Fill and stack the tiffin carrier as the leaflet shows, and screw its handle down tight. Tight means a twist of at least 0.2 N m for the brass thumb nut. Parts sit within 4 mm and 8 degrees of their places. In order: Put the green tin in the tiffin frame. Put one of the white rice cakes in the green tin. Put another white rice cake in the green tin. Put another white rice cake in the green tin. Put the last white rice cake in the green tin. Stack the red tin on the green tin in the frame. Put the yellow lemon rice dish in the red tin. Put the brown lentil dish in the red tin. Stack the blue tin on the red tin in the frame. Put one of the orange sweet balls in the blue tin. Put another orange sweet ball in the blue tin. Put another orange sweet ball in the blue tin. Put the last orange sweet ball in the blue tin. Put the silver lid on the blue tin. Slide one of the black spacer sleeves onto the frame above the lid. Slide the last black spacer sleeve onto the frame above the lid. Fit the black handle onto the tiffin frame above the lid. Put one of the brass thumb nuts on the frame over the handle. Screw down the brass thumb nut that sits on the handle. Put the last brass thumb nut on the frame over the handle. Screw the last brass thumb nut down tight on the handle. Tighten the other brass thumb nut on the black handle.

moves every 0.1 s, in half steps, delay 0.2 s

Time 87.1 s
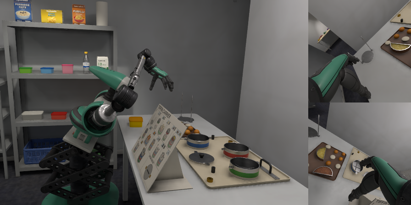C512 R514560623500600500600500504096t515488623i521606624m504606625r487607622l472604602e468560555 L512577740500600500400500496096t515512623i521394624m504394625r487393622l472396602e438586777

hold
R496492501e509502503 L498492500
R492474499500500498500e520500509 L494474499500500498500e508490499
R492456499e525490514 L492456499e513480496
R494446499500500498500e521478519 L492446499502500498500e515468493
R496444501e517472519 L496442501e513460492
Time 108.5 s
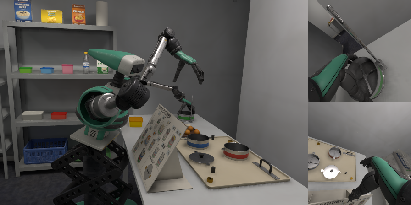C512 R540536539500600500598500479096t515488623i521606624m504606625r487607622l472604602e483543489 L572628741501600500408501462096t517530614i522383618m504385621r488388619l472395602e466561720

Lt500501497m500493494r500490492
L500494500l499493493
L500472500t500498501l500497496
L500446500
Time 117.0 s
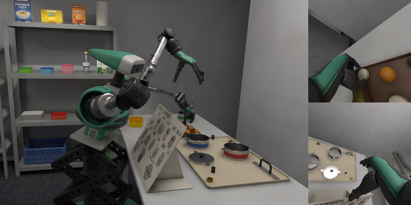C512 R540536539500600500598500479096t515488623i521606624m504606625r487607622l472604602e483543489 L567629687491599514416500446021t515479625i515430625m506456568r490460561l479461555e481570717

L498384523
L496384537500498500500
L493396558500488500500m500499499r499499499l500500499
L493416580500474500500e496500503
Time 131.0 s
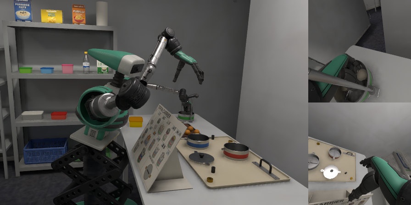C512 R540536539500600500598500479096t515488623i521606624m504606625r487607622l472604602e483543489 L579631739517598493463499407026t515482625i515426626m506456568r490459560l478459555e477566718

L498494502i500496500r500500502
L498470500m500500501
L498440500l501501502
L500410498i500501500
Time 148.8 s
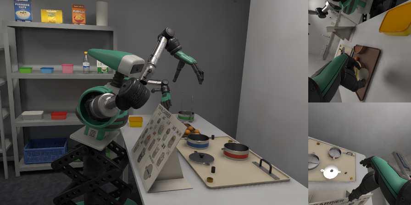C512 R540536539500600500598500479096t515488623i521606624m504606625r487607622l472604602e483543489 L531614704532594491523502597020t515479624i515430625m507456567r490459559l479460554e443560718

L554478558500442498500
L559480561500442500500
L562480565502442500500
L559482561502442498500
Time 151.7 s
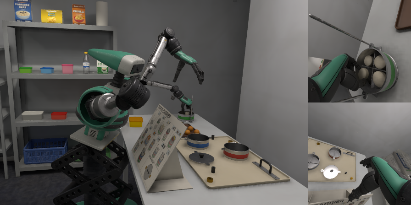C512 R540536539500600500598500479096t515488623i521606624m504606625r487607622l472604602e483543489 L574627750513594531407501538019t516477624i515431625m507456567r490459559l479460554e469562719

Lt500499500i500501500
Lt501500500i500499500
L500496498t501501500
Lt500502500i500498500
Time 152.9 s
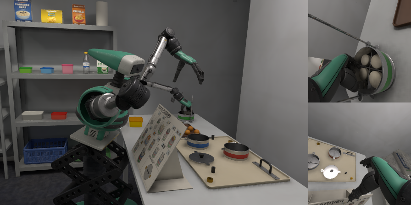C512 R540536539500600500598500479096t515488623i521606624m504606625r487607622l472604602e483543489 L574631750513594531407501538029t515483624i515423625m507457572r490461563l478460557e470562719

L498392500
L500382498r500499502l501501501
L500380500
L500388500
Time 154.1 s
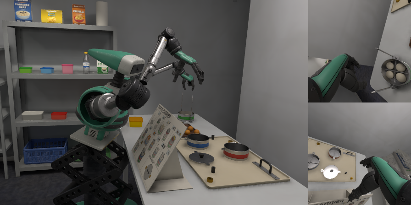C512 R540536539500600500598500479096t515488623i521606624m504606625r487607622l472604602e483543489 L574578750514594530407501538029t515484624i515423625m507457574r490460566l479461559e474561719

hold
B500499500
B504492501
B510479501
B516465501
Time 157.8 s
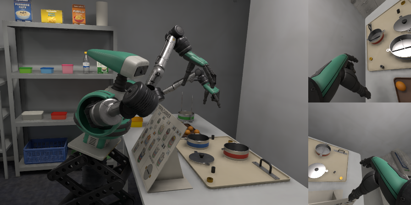C512 R547536511500600500598500480096t515488623i521606624m504606625r487607622l472604602e490543460 L597587642513599510437500578072t515512623i515395623m507457574r490460566l479461559e508580678

L528530386495526507500
L528532386495528507500
L528532388493530509500
L528532388494534511500
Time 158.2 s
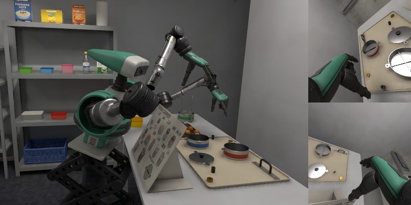C512 R547536511500600500598500480096t515488623i521606624m504606625r487607622l472604602e490543460 L603593617509600504452501588072t515512623i515395623m507457574r490460566l479461559e521585665

L528534388496536511500
L526538388497526507500
L525540392498512502500
L523540405
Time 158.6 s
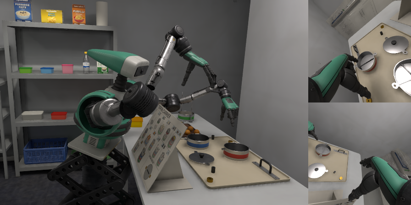C512 R547536511500600500598500480096t515488623i521606624m504606625r487607622l472604602e490543460 L609601589500600499477501597072t515512623i515395623m507457574r490460566l479461559e535585641

L519538420
L514540437
L510540454e503504471
L508538474e500506488
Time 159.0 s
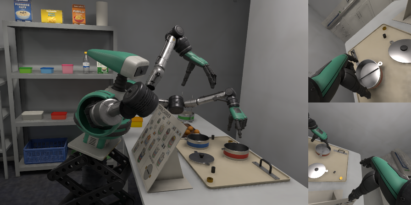C512 R547536511500600500598500480096t515488623i521606624m504606625r487607622l472604602e490543460 L613610571499600499478501598072t515512623i515395623m507457574r490460566l479461559e538585628

L503532491
L500520500
L500506502
hold
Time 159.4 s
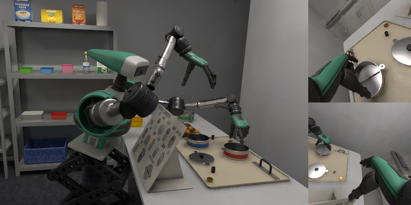C512 R547536511500600500598500480096t515488623i521606624m504606625r487607622l472604602e490543460 L613617567500600499478501598072t515512623i515395623m507457574r490460566l479461559e538586626

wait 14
Li501499500
Lt500504498i501494498m499498508r499500502
Lt497512494i503486493m498483529r499496520l500501510
Lt500519488i505481487m497446539r496470544l498490533
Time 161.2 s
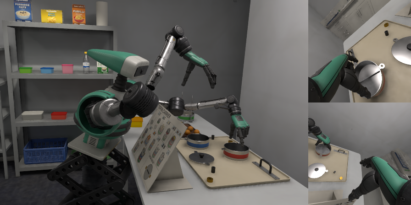C512 R547536511500600500598500480096t515488623i521606624m504606625r487607622l472604602e490543460 L614617568500600499478501598072t515512623i515394623m507457574r490460566l479461559e537587626

Lt500519486i505483486m498425525r496428540l493452543
Lt500511490i503489490m500433502r495418515l489418515
Lt501505495r501444494l491428489
Lt501502498r503482493l497463478
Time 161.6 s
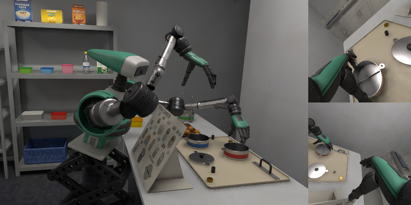C512 R547536511500600500598500480096t515488623i521606624m504606625r487607622l472604602e490543460 L614617568500600499478501598096t515531612i520375611m504406616r486428613l477448596e537587626

Lt501501499r502492495l501490489
L500506500
L498526500
L498544498t500497504i500504504m500503504r500504504l501504505
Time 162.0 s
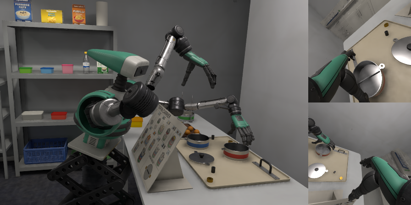C512 R547536511500600500598500480096t515488623i521606624m504606625r487607622l472604602e490543460 L614617568500600499478501598096t515536607i521370607m504370608r488374607l469376585e537587626

L498548500t500496505i500505505m500504505l502505506
L500538500t500496504i500505504m500505504r500505504l502505505
L500524500t500496503i500506505m500506505r500505504l501505505
L498510498t500496502i500506504m500506504r500505504l501504504
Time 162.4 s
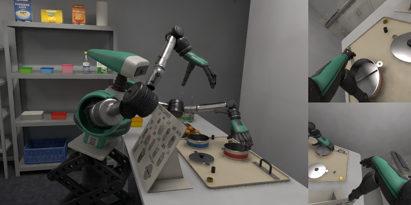C512 R547536511500600500598500480096t515488623i521606624m504606625r487607622l472604602e490543460 L613626568500600499478501598096t515533611i521374611m504373612r487374609l471380590e536591626

L498504500t500497502i500505504m500505504r500505504l500504503
Li500505504m500505504r500505504l500505504
Lt500503497i500505503m500505503r500505504l500504504
Lt500504497i500502501m500505503r500506504l500505504
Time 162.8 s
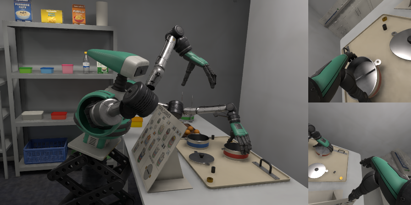C512 R547536511500600500598500480096t515488623i521606624m504606625r487607622l472604602e490543460 L613628567500600499478501598096t515529613i521380615m504380616r487379613l472385594e536592626

Lt500501499i500502501m500501500r500506503l500503502
Lt500490506i500506503m500503500r500504502
Lt500481510i500512505m500505501
Lt500476510i500515505m500508502r500504501
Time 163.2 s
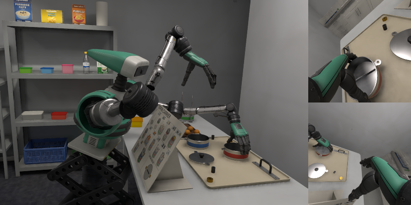C512 R547536511500600500598500480096t515488623i521606624m504606625r487607622l472604602e490543460 L613628567500600498478501598096t515531612i521383617m504383619r487386618l473394601e536592626

L500492500t500481507i499515505m500508502r500506502
L500466500t499478507i499520507m500513504l499500500
L497436509
L491410532t497479506r501505502
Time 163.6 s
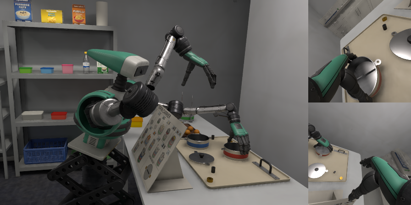C512 R547536511500600500598500480096t515488623i521606624m504606625r487607622l472604602e490543460 L613628568500600499478501598096t517524617i521384618m504384619r487387618l473394601e536591626

L483406558
L478414585
L474428600500498502500t496480506r501507502
L473442604500494502500e480488576
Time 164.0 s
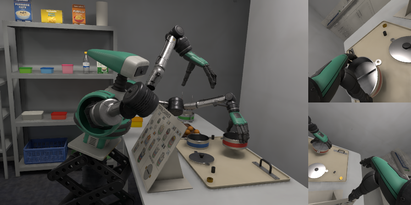C512 R547536511500600500598500480096t515488623i521606624m504606625r487607622l472604602e490543460 L612612574500600499478501598096t517524617i521385619m504385620r487388619l472396602e537587631

L475450604500482500500
L473456606500462500500
L471458608500448502500
L469460615500444502500t496481506m501512503
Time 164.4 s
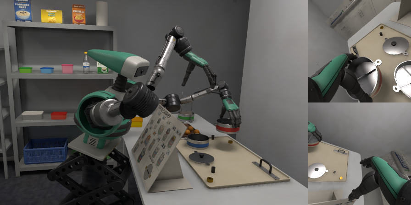C512 R547536511500600500598500480096t515488623i521606624m504606625r487607622l472604602e491543460 L606598598501600499468501595096t516524617i521385619m504385620r487388619l472396602e530586652

L469462619500446500500
L470464621500450500500
L468466621500454502500
L468468621500458502500t496482505r502506502
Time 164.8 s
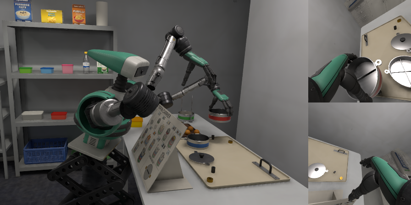C512 R547536511500600500598500480096t515488623i521606624m504606625r487607622l472604602e491543460 L601591620501600499437502578096t516524617i521385619m504385621r487388619l472396602e520585666

L468470621500460500500e432466554
L468470621500462500500e431462548
L468470623500464500500t495483505i499520506r501508502
L468474623500462502500
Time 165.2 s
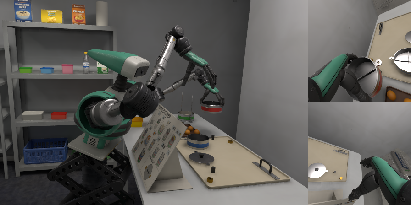C512 R547536511500600500598500480096t515488623i521606624m504606625r487607622l472604602e490543460 L595585646501600498415501553096t516524617i521385619m504385621r488388619l472395602e506580679

L470474623502460502500
L470472621502456500500
L468474621502454500500
L466476623500450500500t495484504i498520506
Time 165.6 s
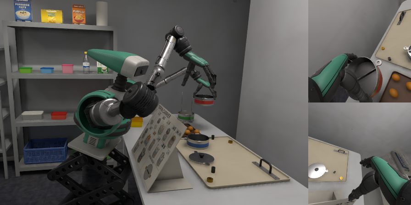C512 R547536511500600500598500480096t515488623i521606624m504606625r487607622l472604602e490543460 L588579676501600499403501523096t516524617i522385619m504385621r487388619l472395602e489569688

L467478619500444500500e464472506
L470480612502442500500e476484502
L473482606502446500500e490494500
L473486604502462502500e510506498
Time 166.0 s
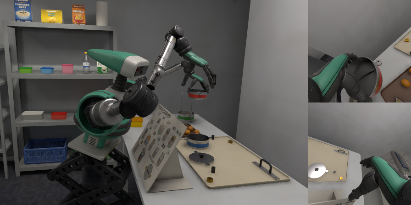C512 R547536511500600500598500480096t515488623i521606624m504606625r487607622l472604602e490543460 L582575699501600498401501490096t516524617i521385619m504385621r487388619l472395602e482563690

L475488604502480500500e528522497
L474494602e553542489
L475502593e570546482
L480516576500500502500t496486504i498521506r502509503e562526482
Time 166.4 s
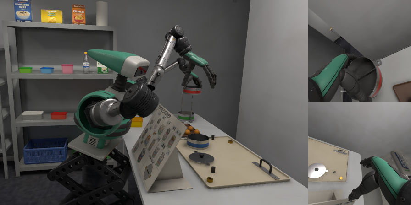C512 R547536511500600500598500480096t515488623i521606624m504606625r487607622l472604602e490543460 L577572722502600499408501461096t516523617i521385619m504385621r487388619l472395602e483564689

L487522557
L493526532
L496526511
L498516502r502510503
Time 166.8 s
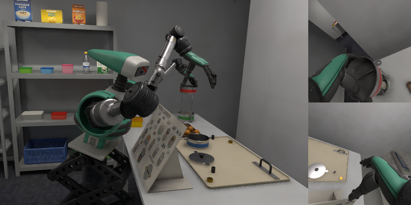C512 R548536511500600500598500480096t515488623i521606624m504606625r487607622l472604602e490543460 L572574740502600499408501460096t516524617i521385619m504385621r487388619l472395602e494569686

hold
hold
L500496498
L500500498
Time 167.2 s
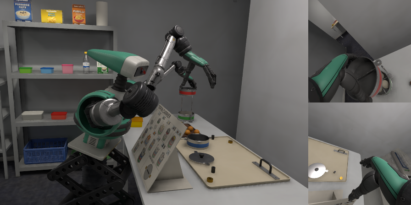C512 R547536511500600500598500480096t515488623i521606624m504606625r487607622l472604602e490543460 L572578741501600499408501461096t516524617i521385619m504385621r487388619l472395602e492570687

L498510500i498522507m501513503r502511503e490502504
Re504504501 L500516498500502498500e487510504
Re504502501 L501520496e496526501
L500520498e503532495
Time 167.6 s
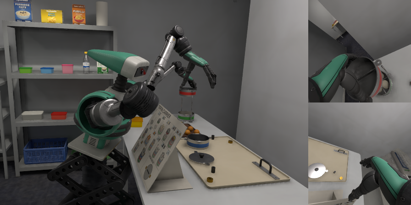C512 R547536511500600500598500480096t515488623i521606624m504606625r487607622l472604602e491543460 L572580742501600500408501461096t516524617i521385619m504385621r487389619l472395602e491570687

L496524501e507532495
L496520501e503524495
L498516500500500500500e502518498
L500510498e500514498
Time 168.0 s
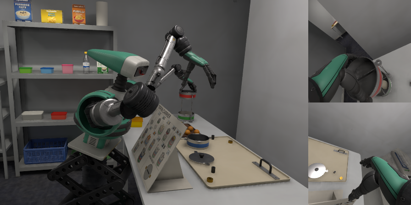C512 R547536511500600500598500480096t515488623i521606624m504606625r487607622l472604602e491543461 L572585741502600499408502461096t516524617i521385619m504385621r487389619l472395602e491576687

L500510498
hold
hold
hold
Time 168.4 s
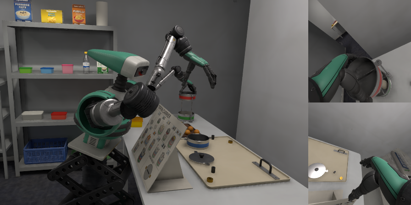C512 R547536511500600500598500480096t515488623i521606624m504606625r487607622l472604602e491543461 L572588742502600499408502461096t516524617i521385619m504385621r487389619l472395602e491579687

hold
hold
L500498498t494485504i498523506m502512502r503511503
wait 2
L502522498
L500550498
L500570498
L500574498
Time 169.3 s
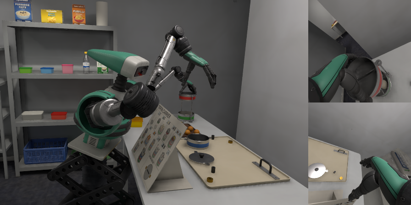C512 R547536511500600500598500480096t515488623i521606624m504606625r487607622l472604602e491543461 L572592741503600499408502461096t516524617i521385619m505385621r488389619l472395602e492584686

L500570498
L500560498
L500548500
L500536498
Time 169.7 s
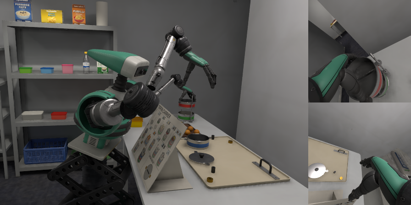C512 R547536511500600500598500480096t515488623i521606624m504606625r487607622l472604602e491543461 L571605741503600499408502461096t516524617i521385619m505385621r488389619l472395602e491593684

L500526498
L500520498t500487505i499517506m501509502r502508502l500499500
Lt498496502i499505502m500503501r501503501
L502500500t500500499i500499500m500499500r500499500
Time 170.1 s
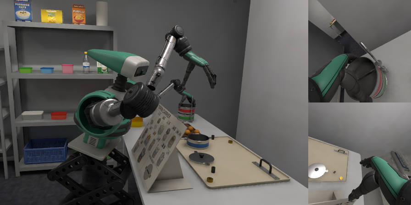C512 R547536511500600500598500480096t515488623i521606624m504606625r487607622l472604602e491543461 L571614741503600499408502461096t516524617i521385619m505385621r488389619l472395602e491598682

Lt499500499i500499499m500499499r500498499l500499499
Lt497501499i500499499m500498498r500498499l500498499
Lt499502498i500499498m500498498r501498498l500497498
Lt499504496i500495496m500494495r501493495l500494495
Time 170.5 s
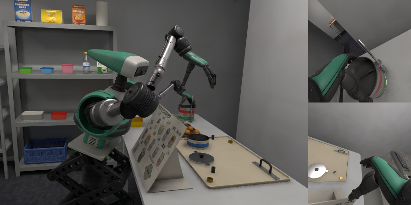C512 R547536511500600500598500480096t515488623i521606624m504606625r487607622l472604602e491543461 L571616741502600499408502461096t517526616i521383618m504383621r487387619l472395601e491598682

L500498500t498508492i500490492m500491492r500489491l499486488
Lt499506494m500492493l499487489
Lt500502497r500493494
L498494500t501500500i500499499r500496497l499496495
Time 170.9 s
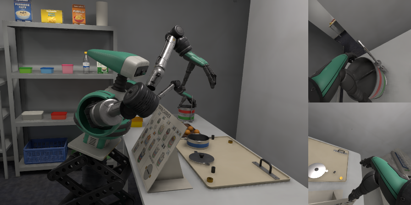C512 R547536511500600500598500480096t515488623i521606624m504606625r487607622l472604602e491543460 L572615741502600499408502461096t515532611i521378613m504377615r488380613l472388597e491598682

L498472500t500499501l499497497
L500444500
L500418498
L498404498
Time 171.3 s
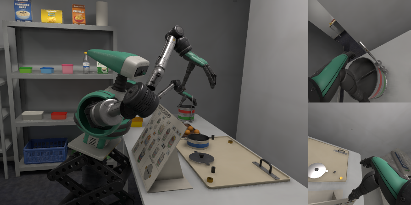C512 R547536511500600500598500480096t515488623i521606624m504606625r487607622l472604602e491543461 L571613741502600499408502461096t515534608i521373610m504373611r488373607l470378587e491597682

L500402500
L500408500
L500420500
L500434500
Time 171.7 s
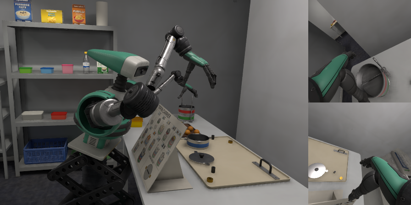C512 R547536511500600500598500480096t515488623i521606624m504606625r487607622l472604602e491543461 L572594741502600499408502461096t515534609i521373610m504373611r488372607l470377586e492585685

L498452502
L496466503
L500480502
hold
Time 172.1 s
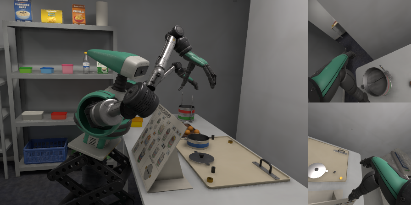C512 R547536511500600500598500480096t515488623i521606624m504606625r487607622l472604602e491543461 L572579741502600500408502461096t515534609i521373610m504373611r488372607l470377586e490569688

L502498500
hold
hold
B499496500
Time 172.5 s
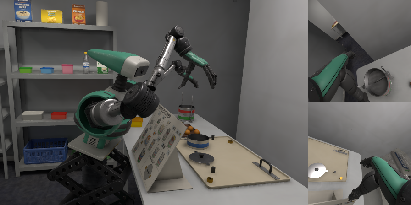C512 R547536511500600500598500480096t515488623i521606624m504606625r487607622l472604602e491543461 L572577741502600499408502461096t515534609i521373610m504373611r488372607l470377586e492570687

B498486500
B496473500
B494461500
B493452500
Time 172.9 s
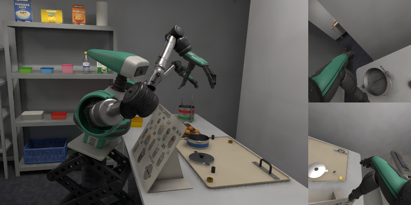C512 R546536509500600499598500480096t515488623i521606624m504606625r487607622l472604602e489543455 L571578738502600499408502461096t515534609i521373610m504373611r488372607l470377586e490570681

B492445501
B491442501
B491442500
B492445500
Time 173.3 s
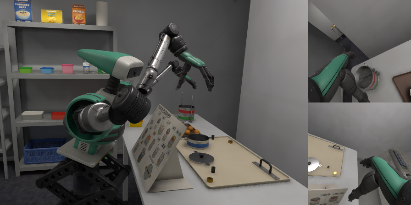C512 R540536490500600500598500480096t515488623i521606624m504606625r487607622l472604602e483543440 L564577720502600499408502461096t515534609i521373610m504373611r488372607l470377586e484570666

B493451501
B494460500
B495471500
B497484500
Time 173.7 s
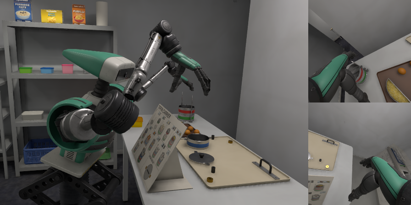C512 R531536467500600500598500480096t515488623i521606624m504606625r487607622l472604602e475543418 L556576698503600500408502461096t515534609i521373610m504373611r488372607l470377586e476570644

hold
hold
hold
hold
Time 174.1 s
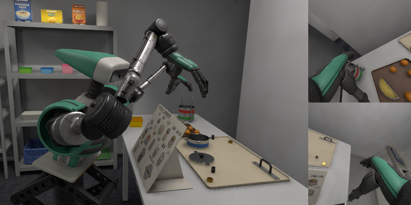C512 R529536460500600500598500480096t515488623i521606624m504606625r487607622l472604602e472543410 L553577690503600500408502461096t515534609i521373610m504373611r488372607l470377586e473570637

hold
hold
hold
hold
